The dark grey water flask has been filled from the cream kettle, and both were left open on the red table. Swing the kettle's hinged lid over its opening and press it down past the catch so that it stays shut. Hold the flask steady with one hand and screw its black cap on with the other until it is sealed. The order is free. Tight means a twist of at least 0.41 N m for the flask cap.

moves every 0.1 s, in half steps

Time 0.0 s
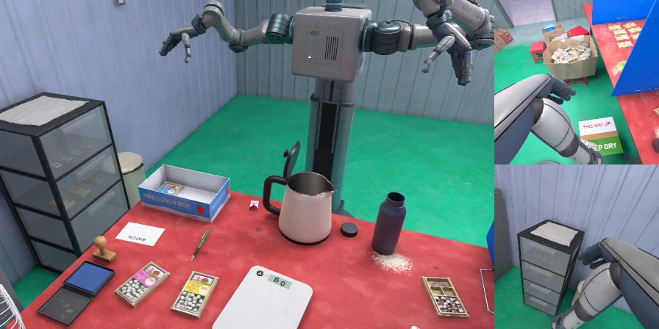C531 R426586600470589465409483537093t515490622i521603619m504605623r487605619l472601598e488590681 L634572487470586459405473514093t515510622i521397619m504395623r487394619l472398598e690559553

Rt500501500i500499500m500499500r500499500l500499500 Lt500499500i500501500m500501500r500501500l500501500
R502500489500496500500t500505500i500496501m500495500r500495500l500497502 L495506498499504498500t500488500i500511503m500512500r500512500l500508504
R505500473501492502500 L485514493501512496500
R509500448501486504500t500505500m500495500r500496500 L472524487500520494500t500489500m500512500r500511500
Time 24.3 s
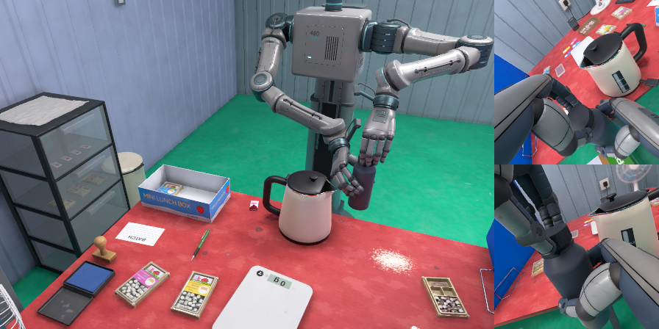C531 R581644459563547438431496428050t517514623i520580623m504578623r488579619l472578607e513608571 L580621460500600500548500588036t517478621i521427623m505428623r488435620l472433608e669567523

L500496500498532501500t502457480
L500496500498520501500
hold
hold
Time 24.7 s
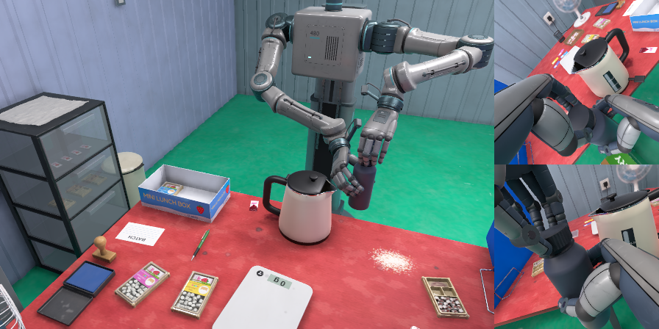C531 R581644459562547438431496428050t517514623i520580623m504578623r487579619l472578607e513608571 L581621460500600500561500580036t517478621i521427623m505428623r488435620l472433608e670567524

L498498501t501466487i499521495m500517493
R501500502 Lt500488497i500507499m500506498
Rt501547480i500479498 L500498500t500501500i500499500m500499500r500499500l500499500
Lt500503500i500497500m501496500r500496500l500496500
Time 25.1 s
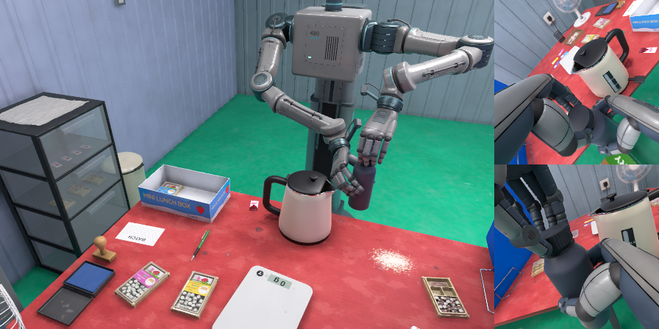C531 R581644459562547438431496428050t517514623i520580623m504578623r487579619l472578607e513608571 L580621460500600500560500580039t517480622i521426623m504427623r488435620l472433608e670567524

Lt500504499i499495500m501494500r500494500l500494500
Lt499515499i500483499m501484499r500478500l500485498
Lt498516499i500486500m500486500r500479500l499483497
Lt498511500i500492500m499491500r500485500l500486497
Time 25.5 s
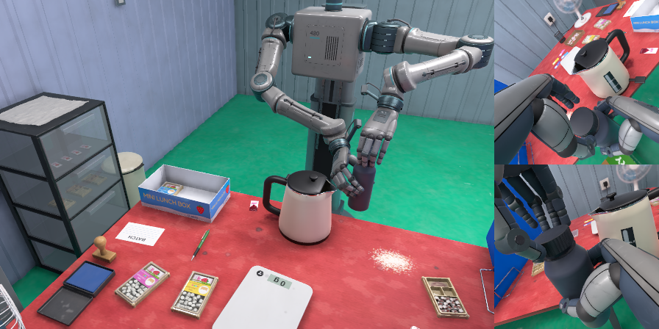C531 R581644459562547438431496428050t514514623i520580623m504578623r487580619l472578607e513608571 L580621460500600500560501580066t517494621i521412623m505413623r488417620l472419607e670567524

Lt499501500i500499500r500494499l500492498
Lt499497501
hold
hold
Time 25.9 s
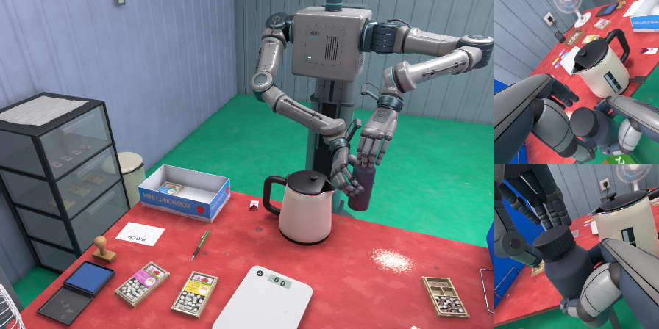C531 R581644459562547437431496428050t514514623i520580623m504578623r487580619l472578607e513608571 L580621460500600500560500580068t515495622i521411623m504411623r488411619l472411604e670567524

L501500502500498500500t500499500l500499500
L500500500500480500500
L500500500502460499500e490504489
L498500501502446499500
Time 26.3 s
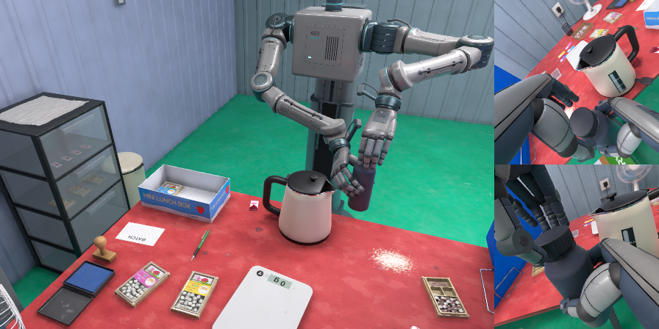C531 R582644459562547437431496428050t514514623i520580623m504578623r487580619l472578607e513608571 L580621460500600500548500588067t515494622i521411623m504411623r488411619l472410604e669567523

L498500501500440500500
L498498501499432498500
L500500500499426498500e452496466
L499500498500420500500
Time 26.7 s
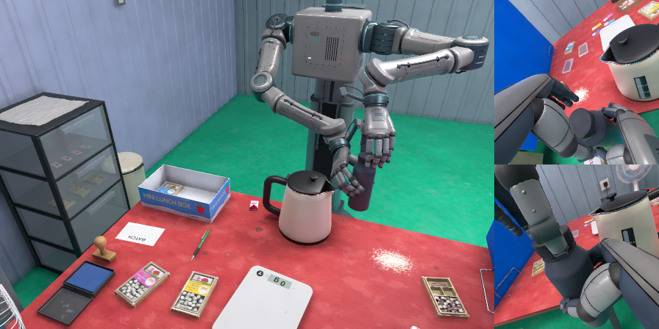C531 R581644459562547437431496428050t514514623i520580623m504578623r487580619l472578607e513609571 L580621460500600500499500600067t515493622i521411623m504411623r488411619l472410604e662566518

L499502498502414499500
L499500498502410499500
L500500500501408497500e419486467
L500500500501404497500
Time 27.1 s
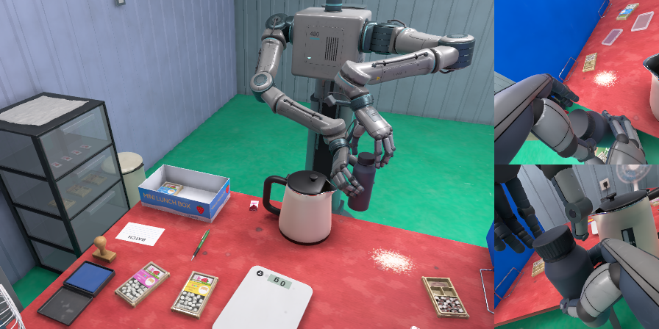C531 R581644459562547437431496428050t514514623i520580623m504578623r487580619l472578607e513608571 L580621459499600500437500577067t515494622i521411623m504411623r488411619l472410604e646563510

L500502500502402499500
L502500499502402499500
L501500502501402497500
L501502502502402499500e427484496
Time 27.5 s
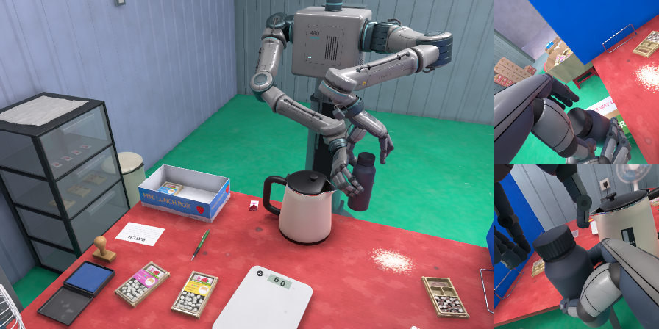C531 R581644459562547437431496428050t514514623i520580623m504578623r487580619l472578607e513608571 L581621459500600500401500513067t515494622i521411623m504411623r488411619l472410604e629560507

Rt505547479m500484496r501492499 L501500502502404499500e432482500
L503498501502408499500e439484502
L503500501500410500500e451490505
L502498499500410500500e459502504
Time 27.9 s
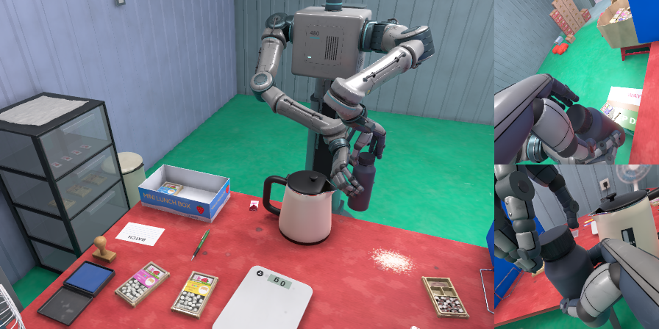C531 R581644459562547437431496428050t514514623i520580623m504578623r488580619l472578607e513608571 L581621459500600500417500444067t515494622i521411623m504411623r488411619l472410604e615557507

L502498499500412500500
L503500501500418500500e496516499
L503500503501424502500
L501498502501430502500
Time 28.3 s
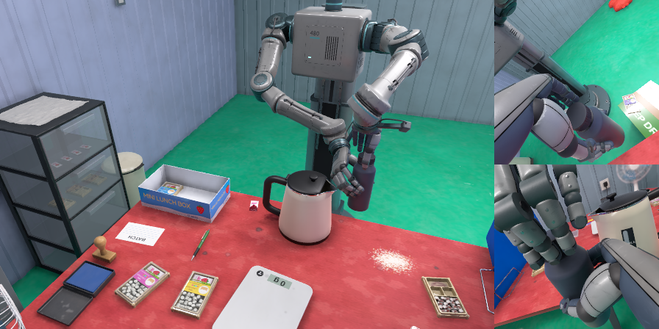C531 R581644459562547437431496428050t514514623i520580623m504578623r488580619l472578607e513608571 L581621459500600500466500406067t515494622i521411623m504411623r488411619l472410604e614560507

L501500502500436500500
L502500499500442500500
L502498499500452500500
L501496502500472500500
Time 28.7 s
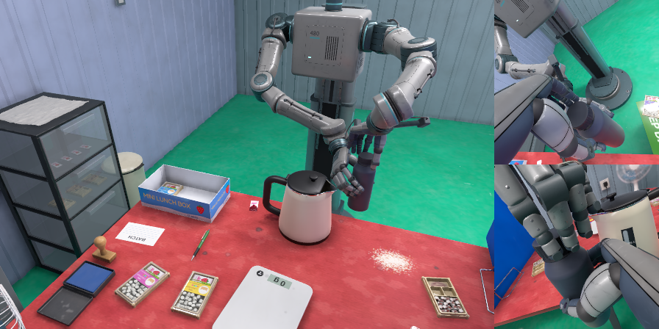C531 R581644459562547437431496428050t514514623i520580623m504578623r488580619l472578607e513608571 L581621459500600500509500400067t515494622i521411623m504411623r488411619l472410604e622565506

hold
Rt506547479
hold
L501500502t500495500i500506500m500505500r500505500l500504501
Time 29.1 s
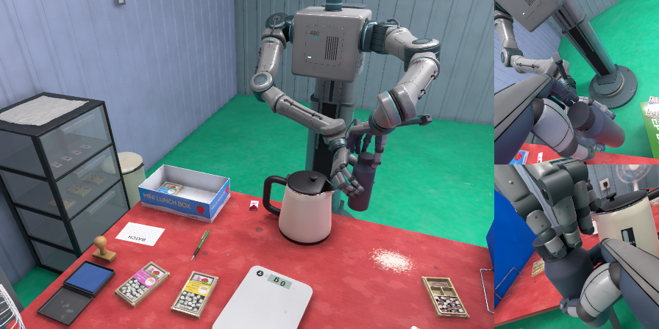C531 R581644459562547437431496428050t514514623i520580623m504578623r488580619l472578607e513608571 L581621460500600500514500401067t515494622i521411623m504411623r488411619l472410604e623565506

L503502508
L506502511m500505500r500505500
Li500505500m500505500r500505500l500500501
L501500504t500499500i500506500m500505500r500505500l500499500
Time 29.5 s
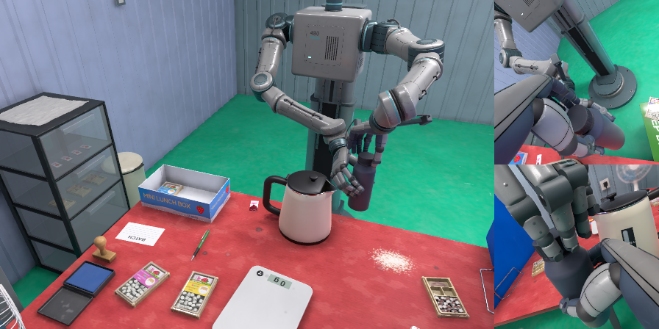C531 R581644459562547437431496428050t515514623i520580623m504578623r488580619l472578607e513608571 L582621461500600500513500401056t515489622i521418623m504417623r488416619l472414605e626565506

Lt500498500i500506500m500506500r500505500
Lt500497500i500505500m500506500r500505500l500503501
Lt500496500i500505500m500506500r500505500l500504501
Lt500496500i500504500m500506500r500505500l500504501
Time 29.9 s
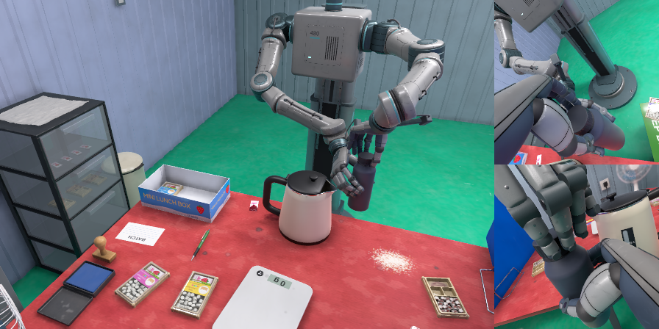C531 R581644459562547437431496428050t515514623i520580623m504578623r488580619l472578607e513608571 L582621461500600500513500401047t515486622i521425623m504424623r488423619l472416606e626565506

Lt500496500i500505500m500506500r500505500l500504501
L500498500500504500500t500497500i500505500m500501500r500505500
L500500500500518500500t500497500i500505500m500500499r500505500
L500500500500534500500t500492499m500505499r500506500l500509501
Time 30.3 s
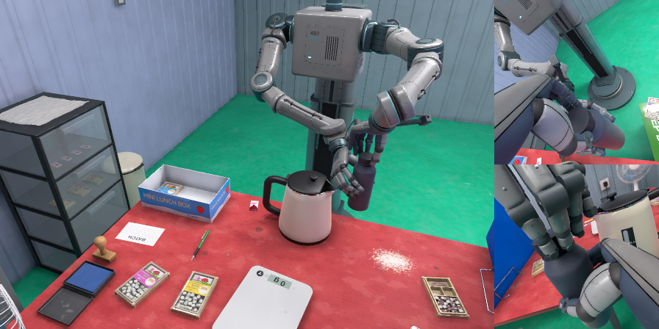C531 R581644459562547438431496428050t515514623i520580623m504578623r488580619l472578607e513608571 L582621461500600500508500400041t515483622i521428623m504426623r488429619l472420607e625565506

L500500500500546500500t502474492i500514497m500511497r500505500l500513501
L500500500500554500500t504458482i500524493m500515495
L500500500500560500500t505455479i499527492m501516495
L502500499498564501500t505455479i499529491m501519494r500503500l500504500
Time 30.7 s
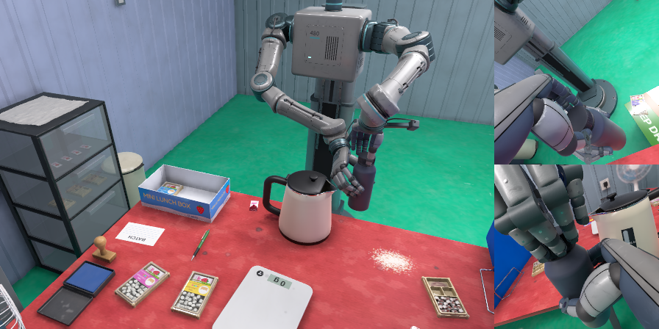C531 R581644459562547437431496428050t515514623i520580623m504578623r488580619l472578607e513608571 L582621461500600500468500405036t516479621i521429623m503427623r488434619l472432608e617560507

L502500499498570501500m501520494
L502500499499574498500m501520493
L500500500499578498500t505456478
L500500500500580500500
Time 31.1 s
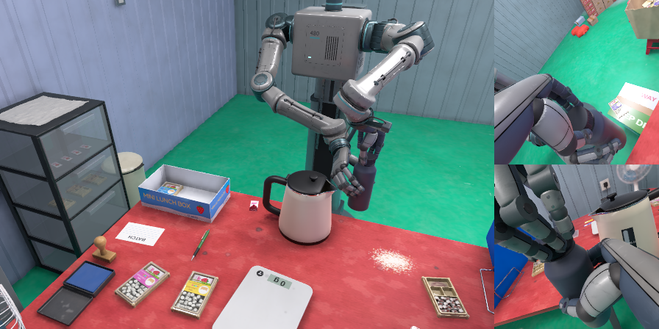C531 R582644459562547437431495428050t515514623i520580623m504578623r488580619l472578607e513608571 L582621460500600500423500437036t516479622i523430623m504428624r488436619l472435608e615554507

L502500499500580500500
L499498498500582500500
L499498498498586501500
L500498500498588501500
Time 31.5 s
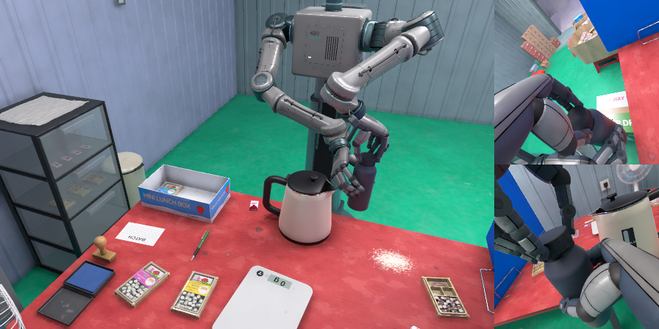C531 R582644459562547437431495428050t515514623i521580623m504578623r488580619l472578607e513608571 L582621460500600500400500495036t516479622i523430623m504428624r488436619l472435608e622548509

L500498500500586500500e556482508
L499498498500586500500
L497498499498586501500
L498498501498586501500
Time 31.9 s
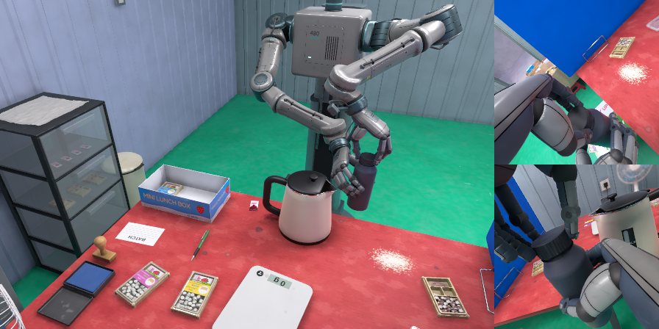C531 R582644459562547437431495428050t515514623i521580623m504578623r488580619l472578607e513608571 L582621460500600500419500558036t516479622i523430623m504428624r488436619l472435608e635544511

L500498500498582501500e576506518
L500498500498580501500
L500498500498576501500
L499496498501574502500
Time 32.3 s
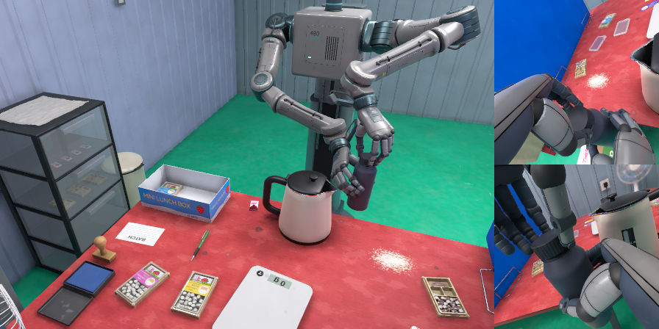C531 R581644459562547437431495428050t515514623i521580623m504578623r488580619l472578607e513608571 L581621460501600500467501594036t516479622i523430623m504428624r488436619l472435608e650546515

L500496500501570502500
Rm500485497 L500496500499566503500e560534526
L500496500499560503500
L502496499501556502500
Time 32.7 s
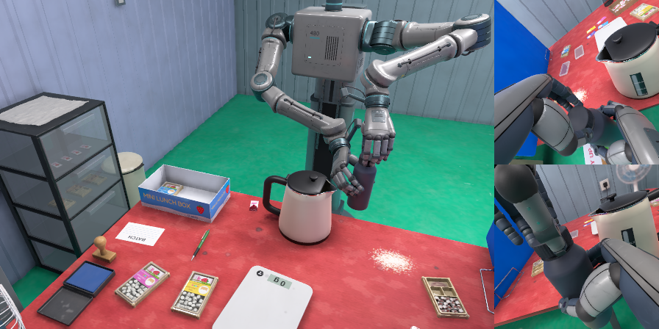C531 R581644459562547437431495428050t516514623i520580623m503578623r488580619l472578607e513608571 L581622460500600500517500598035t518479622i523429623m504428624r488436619l472435608e663552520

L501496497500550500500
L501496497500540500500t500456478i497531490
L502496499501524502500
Rt502547479r500493500 L502496499t494457479
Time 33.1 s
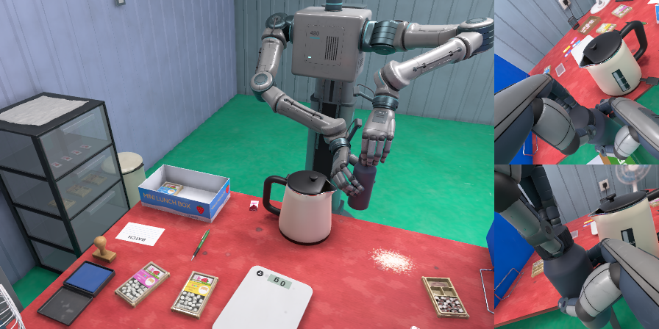C531 R581644459562547437431495428050t517514623i520580623m503577623r488579619l472578607e513608571 L581622460501600499546500589034t524478621i514429623m502430623r488436619l472435608e667555523

hold
Lt493457479
L499496498500502500500
Rt501547479m501486497 L500496500500520500500t491457479m503518493
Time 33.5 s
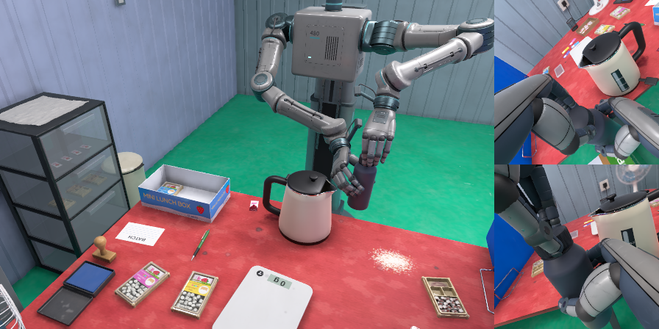C531 R581644459562547437431495428050t517514623i520580623m503578623r487579620l472578607e513608571 L581622460500600500546500589034t523478621i514428623m502430623r488436619l472435608e668555523

L501496502500536500500
L502496499500532500500t489457479i506533490
L502496499501520502500t486458479
L499496503501516502500
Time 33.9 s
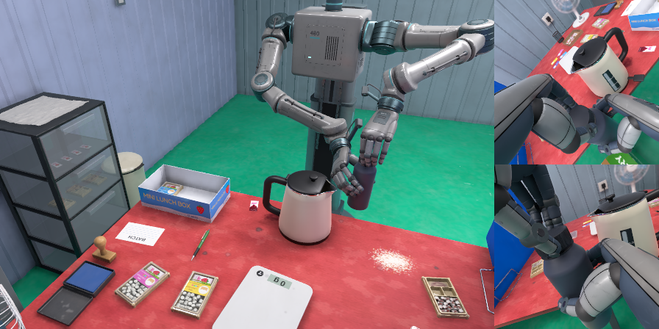C531 R581644459561547436430495429049t517514623i520580623m504577623r487579620l472578607e514608571 L581622460500600500562500578033t527477621i514428623m501431623r488436619l472435608e669556524

L499496503500516500500
Rt499547479r501493499 L495496504500518500500i506535489m504518493
L481502513503524501500e483466493
L485502512502522499500e467420497
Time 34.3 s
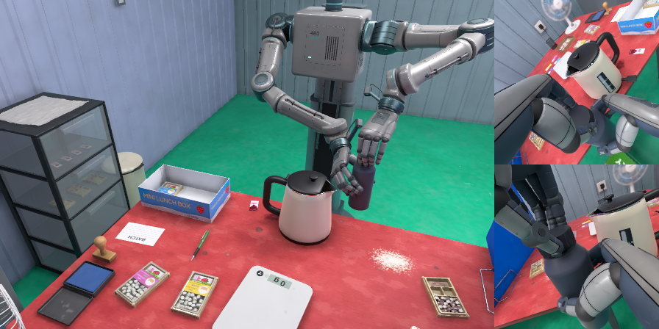C531 R581644459560547436429495430049t518514623i519579623m504577623r487578620l472578607e514608571 L579622461500600501570500571032t528476621i514428623m501431623r488436619l472435608e668553523

L508494497499512498500e473416507
Rt496547479i502480498 L517492494t484458478i505535488e488454508
L510496499500504500500
Li503534489
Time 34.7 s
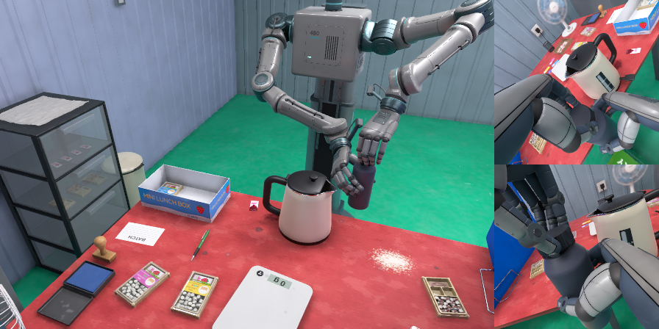C531 R581644459560547436429495430049t518514623i520579623m503577623r488578619l472578607e514608571 L581621460500600500571500570031t530476621i522429623m502432623r488436619l472435608e663541524

L499498503t482458478i499530490m503516493
Rt496547479 Lt482458478i496528492
Li494525493
L499498504500500500500i496527492m502515494
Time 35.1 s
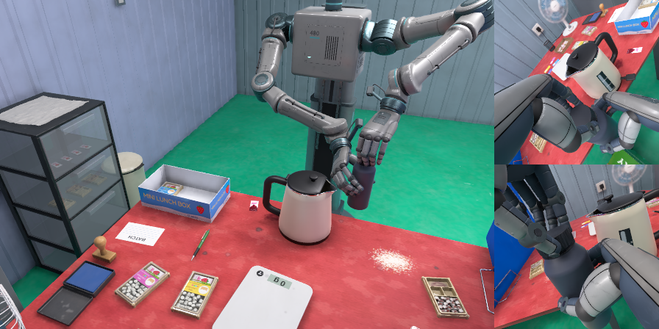C531 R581644459560547435429495430049t517514623i520579623m503577623r488578619l472578607e514608571 L581621460500600500571500570031t531476621i522429623m503432623r488436619l472435608e663541524

Rt495547479 L499498503501484502500i498530491m502516494
L499498503503470501500
L499498503502460499500i496528491
L499498503500456500500
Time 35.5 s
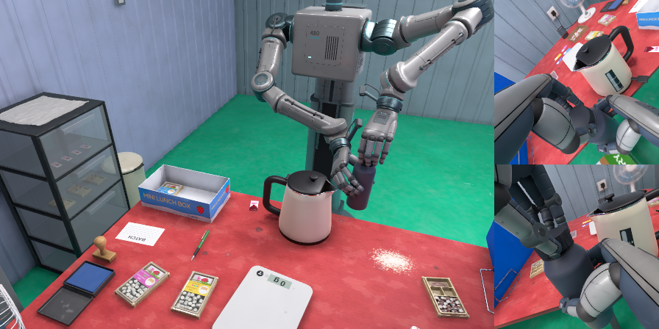C531 R581644459561547436429496429049t515515623i521579623m503578623r487579619l472578607e514608571 L581621460500600500552500585033t524477622i523430623m503430624r488436619l472435608e660537524

L500498500500460500500
L500498500500470500500t491457478m502520492
Lt493457478r500506498
hold
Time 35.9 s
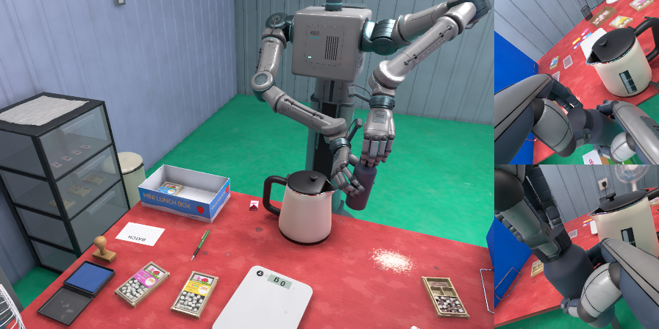C531 R581644459562547437430496429049t513515622i521580623m503578623r488580619l472578607e514608571 L581621460499600499530501595035t515479621i522431623m503428624r487435620l472435608e656534523

L502496499
hold
Rt498528492i500489499m501491498r500496500
Rt500503500i500499500m500499500r500499500
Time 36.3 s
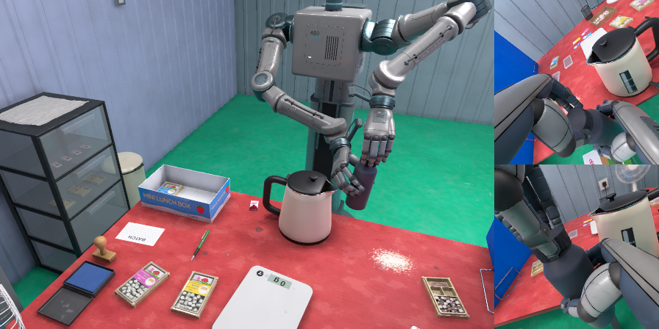C531 R582644459562547437430496428049t513515623i522580623m503578623r488580619l472578607e514608571 L581621460499600499530501595035t514479621i521431623m503428624r487436619l472435608e656534523

Rt500498500i500502500m500502500r500502500l500502500
Rt499496499i500504500m500504500r500504500l500504499
Rt499490499i500510499m500509500r500510500l500506499 L500498500t499456480i499524493
Rt500478498i500521496m500520500r500520500l500518494 Lt505457481i499521494r502511497
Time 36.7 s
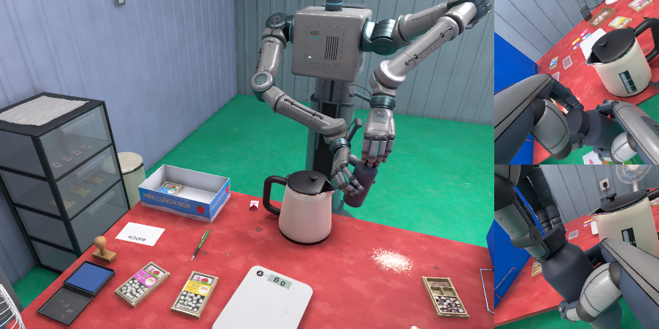C531 R582644459562547437431496428059t514509622i522584623m503582623r487584619l472582606e513608571 L581621460499600500531501595033t502479620i522436622m505427624r486431620l472435608e656534523

Rt501472496m500522499r500521500l500520492 Lt510457481i498518494
Rt501480497m501517499l500516493 Lt516456482i498515495r501513496
Rt501495500i500505499 Lt519456482
Rt500504502
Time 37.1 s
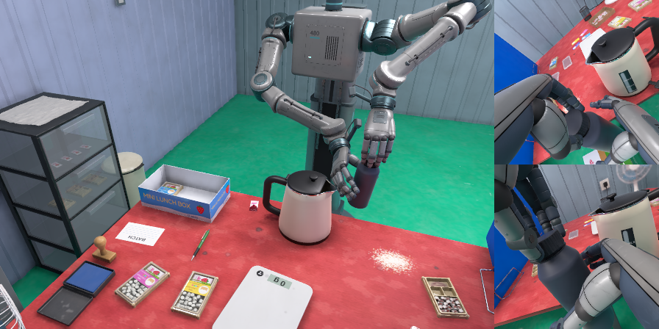C531 R581644459562547437431496428093t515484620i522603619m504604622r487605619l472601599e513608571 L581621460500600500532501595033t502480620i523437622m505427624r486432620l472435608e656534523

R494498506t500506502 Lt517455480r502511497
R483498519 Lt515454479i497518494r502508498
R471496533
R463494545
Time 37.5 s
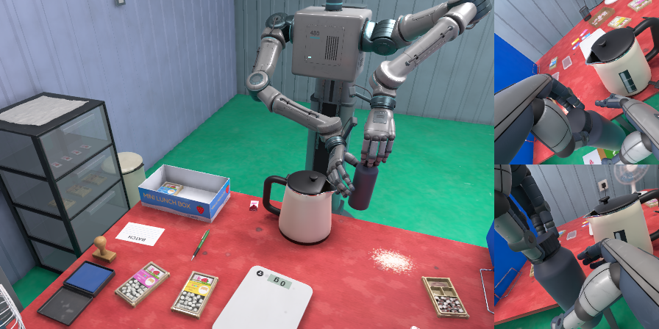C531 R578643463562547437431496428093t515490622i522604619m504605622r487606619l472602598e508608573 L581622460500600500532500595034t511480622i524434623m505428624r487435619l472435608e656534523

R459490559e435506538 L501494496t510454479i496521493
R461480575e429504546 L502490482500498500500
R467472586e429498550 L504488465
R473472586e436494548 L505490447500496500500t506460483i498521494m501519493
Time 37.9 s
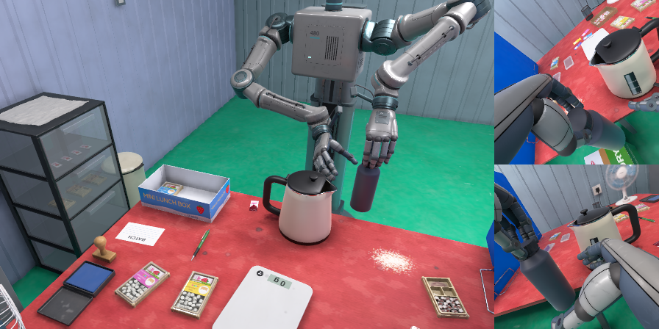C531 R570639479562547437431496428093t515490622i522604619m504605622r487606619l472602598e493608583 L581620456500600500531500595035t515479622i522432623m504428624r487436619l472435608e655534523

R479476573e449494541 L507492436t504467488i498517495m501517494r500504499
R486482551e466496531 L508494433499496498500t504463485i498520494m501518493
R494490530 L508496433500494500500t504459482i497523493m501520493r500504499
R496496514 L508498432500494500500t504455478i497526492m501521492r501505499
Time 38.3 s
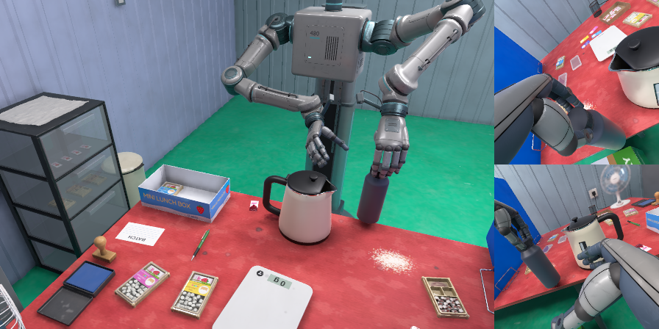C531 R566635491562547437431496428093t515490622i522604619m504605622r487606619l472602598e485607589 L583620441500600500528500596035t517480622i523432623m504428624r487437619l472435608e649536519

L506496432498494501500
L506496432498494501500i498526491
L507500436500494500500i498526491r501503499
L508504444500494500500
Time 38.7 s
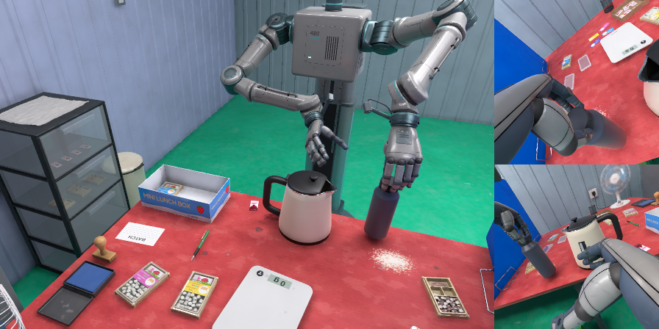C531 R566635491562547438431496428093t515490622i522604619m504605622r487606619l472602598e484607590 L585620426500600501523499597034t517480622i524433623m504429624r487438619l472435608e642541514

L504508458
L503512478
L502516495
L501514502
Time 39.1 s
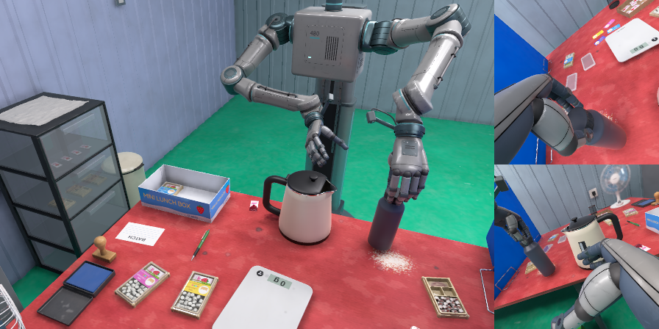C531 R566635491563547438431496428093t515490622i522604619m504605622r487606619l472602598e484607590 L585623420500600501522499598034t517480622i522432623m504429624r487438619l472435608e639545511

L501512502
R500500500 Lt502455478r500504499
hold
hold
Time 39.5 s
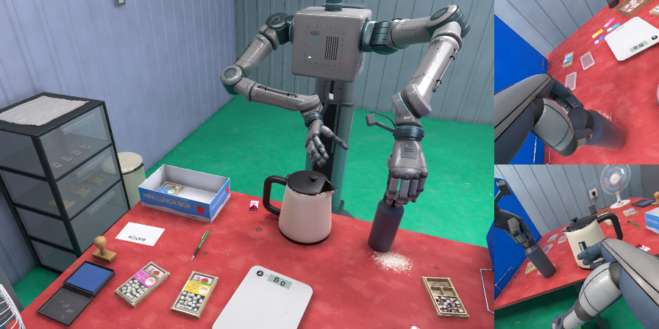C531 R566635491563547438431496428093t515490622i522604619m504605622r487606619l472602598e484607590 L585625421500600500522500598034t517480622i522432623m504429624r487438619l472435608e638546511

L500502500t501462485i498521494m501517494r501503499
Lt500485496i499508498m501507498r501501500
Lt501501500i500499500m500499500r500499500l500499500
Lt501503500i500497500m500497500r500497500l500497500
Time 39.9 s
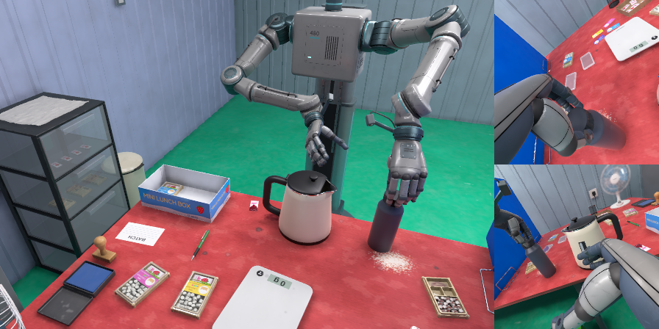C531 R566635491563547437431496428093t515490622i522604619m504605622r487606619l472602598e484607590 L585625421500600500522500598037t517481622i522431623m504428624r487437619l472435608e638546511

Lt500504500i500495500m500495500r500495500l500494500
Lt499512499i499484500m501485499r500479500l499481498
Lt499516499i499477499m501481499r500473500l500483498
Lt498513499i499484499m500487499r500479500l501487497
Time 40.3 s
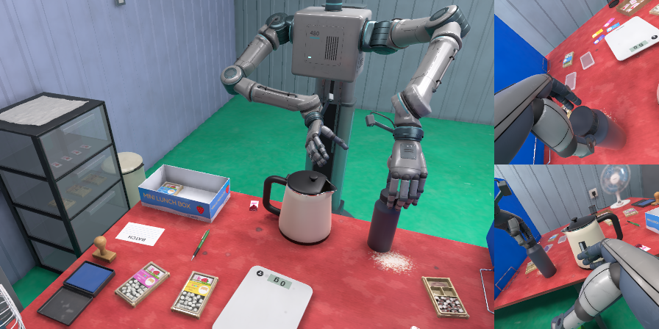C531 R566635491563547438431496428093t515490622i522604619m504605622r487606619l472602598e484607590 L585625421500600500522500598062t517492622i522416623m504414623r487419620l472419607e638546511

Lt499504500i499493499l501490497
hold
L500498500
L500482500t500499500
